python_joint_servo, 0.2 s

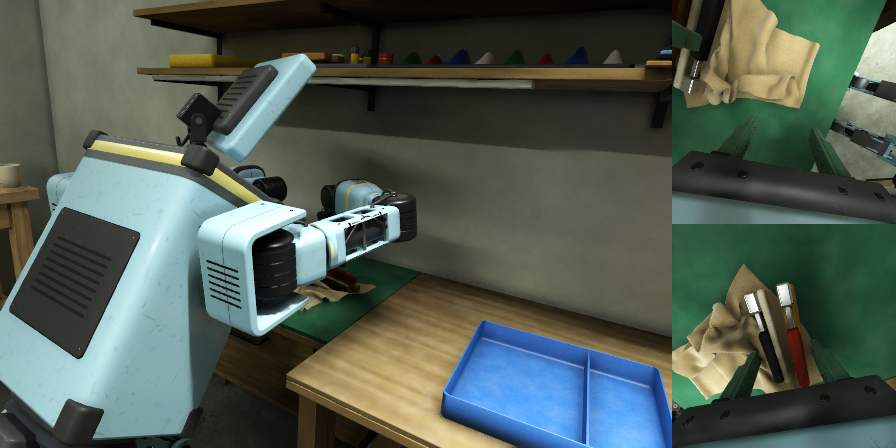R joints 129 17 -97 81 96 -86 -14, 568 -60 56, 1 -1 -100, 98 -22 1, 69. L joints 126 21 -86 118 94 -90 11, 392 21 83, 1 -6 -100, -100 -6 0, 71. Torso joints 321. Base. Camera -428 -712 513, 81 53 -27, 56 -83 5
right.servo_j([2.245, 0.293, -1.693, 1.414, 1.674, -1.499, -0.237])
right.gripper.move(0.069)
left.servo_j([2.191, 0.362, -1.502, 2.057, 1.636, -1.567, 0.187])
left.gripper.move(0.071)
torso.move(0.321)
base.move(0.000, 0.000, 0.000)

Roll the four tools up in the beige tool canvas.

right.servo_j([2.239, 0.293, -1.695, 1.416, 1.670, -1.495, -0.235])
